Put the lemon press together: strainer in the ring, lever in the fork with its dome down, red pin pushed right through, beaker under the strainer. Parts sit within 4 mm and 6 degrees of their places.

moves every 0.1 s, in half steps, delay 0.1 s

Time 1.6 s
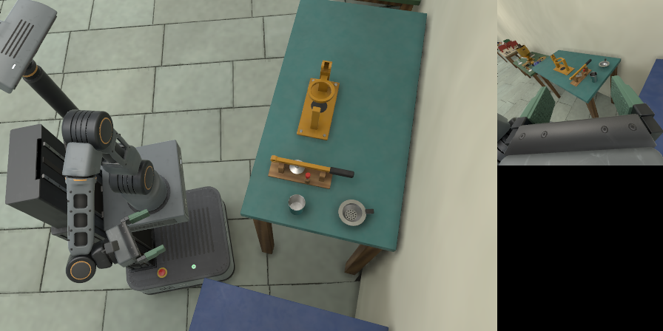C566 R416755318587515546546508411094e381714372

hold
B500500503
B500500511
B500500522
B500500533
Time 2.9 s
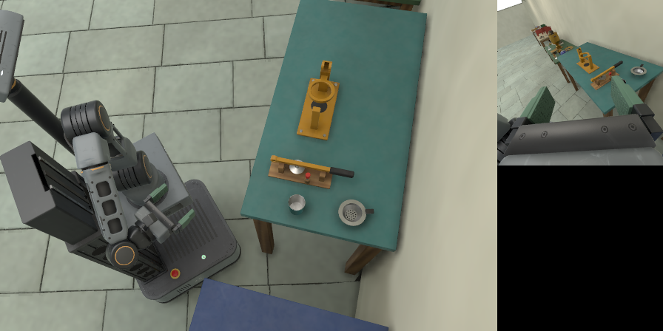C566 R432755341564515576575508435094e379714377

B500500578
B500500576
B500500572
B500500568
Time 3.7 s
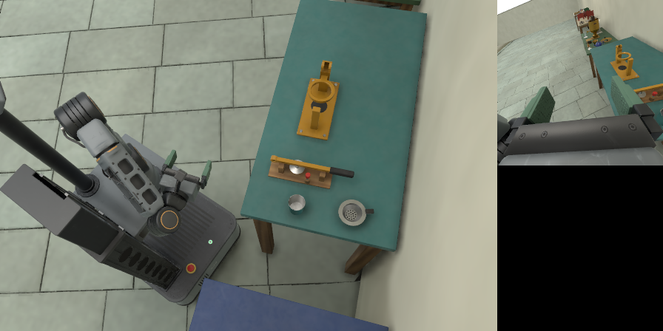C566 R437755370527515595595508471094e374714381

R499500497 B500500525
B500500515
hold
B505500500
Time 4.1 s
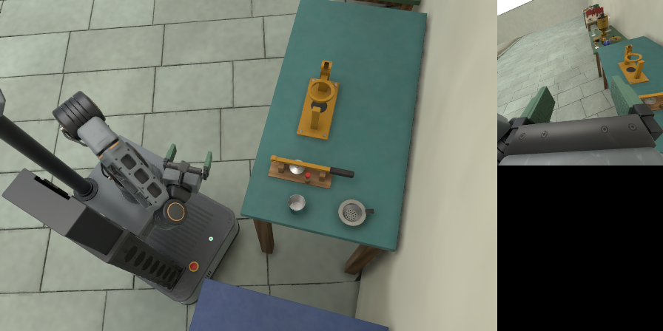C566 R437755375521515597597508478094e373714382

B514500499
B524500499
B532500500
B540500500
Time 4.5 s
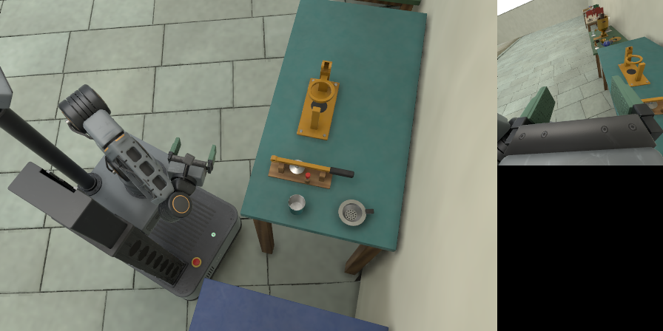C566 R441755381521515597597508478094e376714387

B548500500
B554500500
B559500500
B562500500
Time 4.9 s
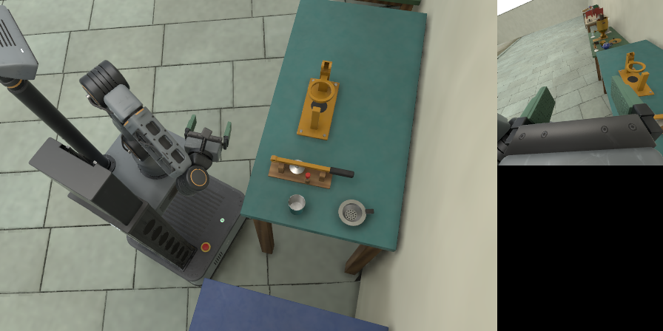C566 R452755400521515597597508478094e386714405

B565500500
B567500500
B569500500
B567500500
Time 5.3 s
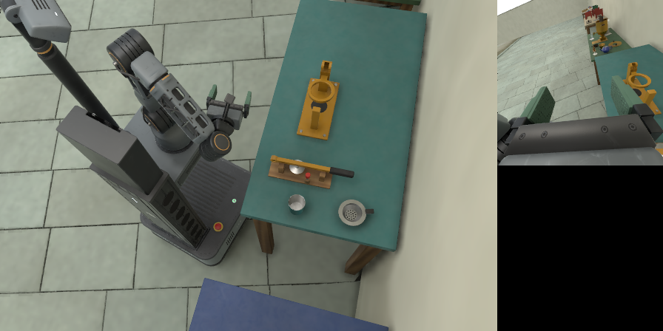C566 R467755426521515597597508478094e401714430

B564500500
B561500500
B556500500
B550500499
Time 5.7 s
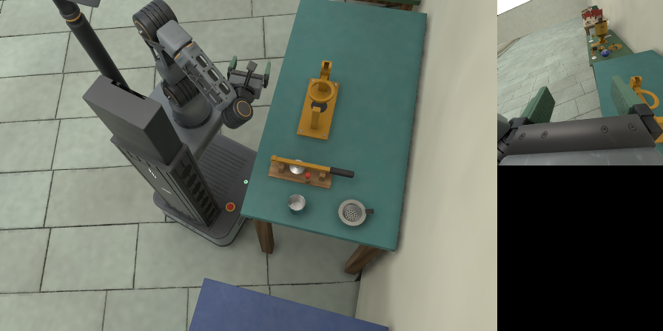C566 R481755450521515597597508478094e416714455

B543500499
B536500500
B528500500
B518500500
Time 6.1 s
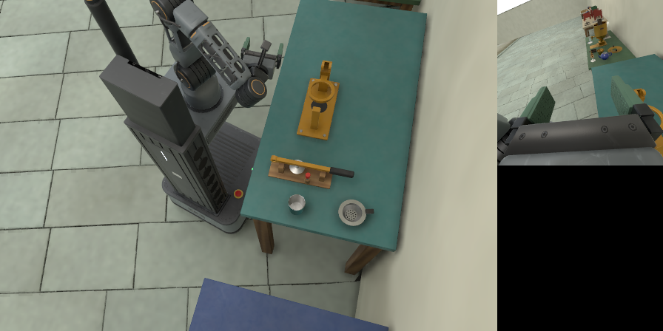C566 R491755466521515597597508478094e426714472

B509500500
B502500498
B500500492
B499500484
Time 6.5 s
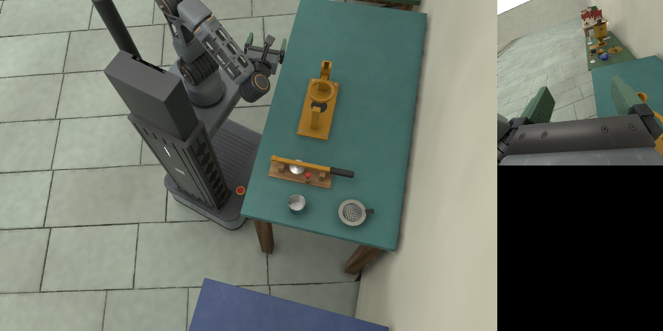C566 R492755469521515597597508478094e428714476

B500500476
B500500468
B500500461
B500500455
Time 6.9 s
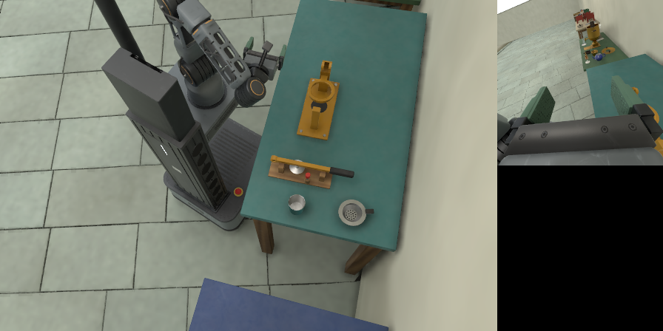C566 R492755463529515595595508469094e429714475

B500500448
R501500498 B500500442
B500500438
B500500433
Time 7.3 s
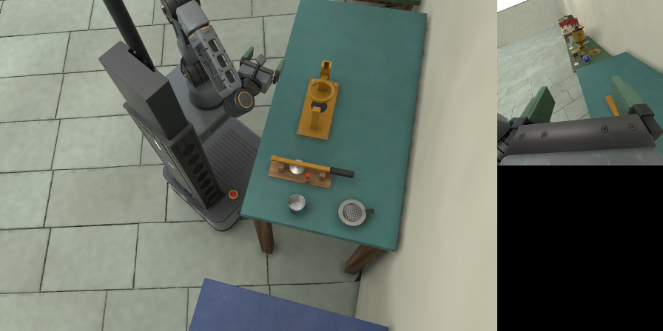C566 R492755452542515589590508456094e431714474

B500500429
B500500425
B500500422
B500500420
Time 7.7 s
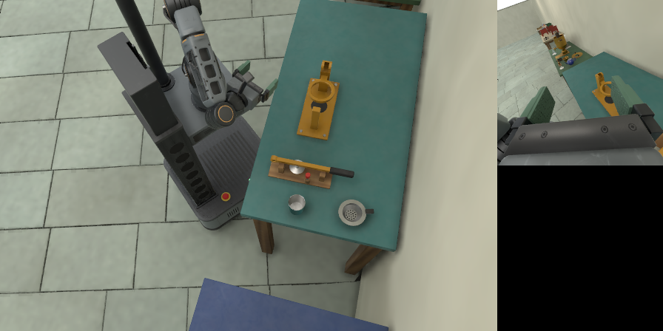C566 R488755437561515578578508438094e433714471

B500500418
B500500417
B500500418
B500500420
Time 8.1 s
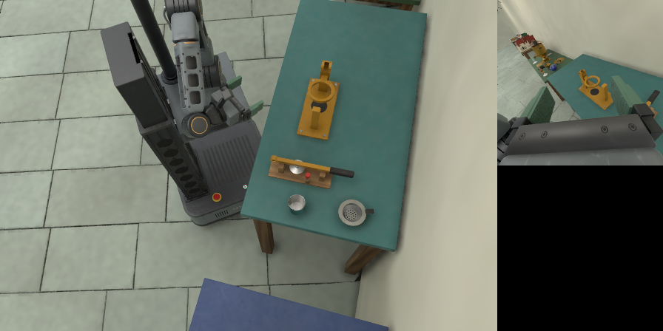C566 R478755419580515558558508419094e435714468

B500500422
B500500424
B500500426
B500500431
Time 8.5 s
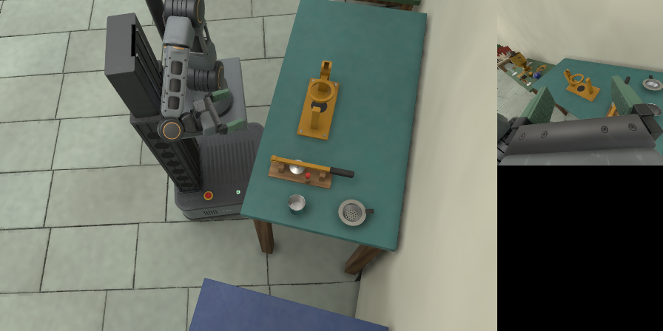C566 R466755407592515537537508407094e436714464

B500500436
B500500441
B500500447
B500500453
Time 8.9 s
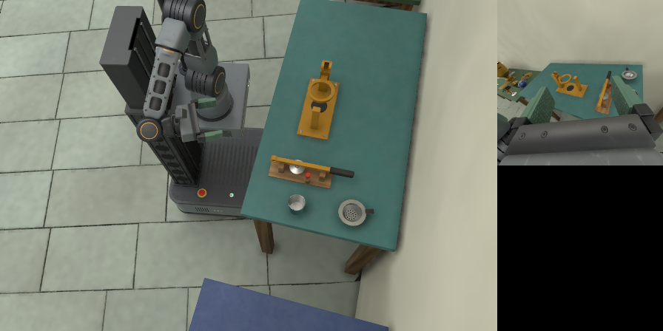C566 R454755399597515519518508402094e436714461

B500500460
B500500467
R501500502 B500500474
B500500481
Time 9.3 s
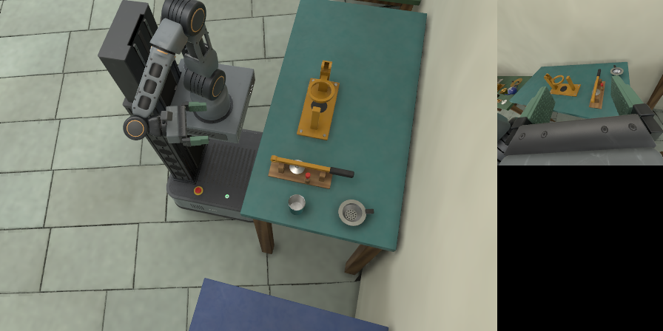C566 R447755396599515507506508401094e435714459

B500500490
hold
hold
R516510494498512504464 B500500500
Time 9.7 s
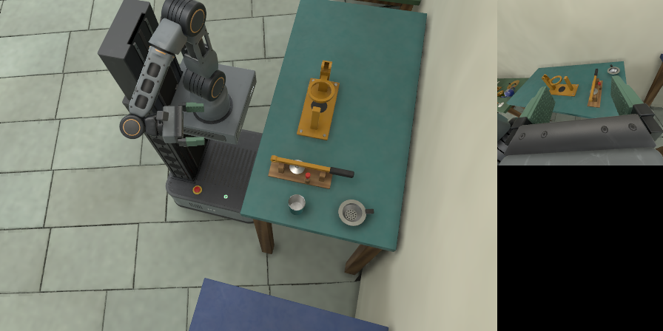C566 R445755395599515505503508400094e435714459

R535522485495524507500
R561536478495524510500
R578546471499522511500
R588554467503522513500
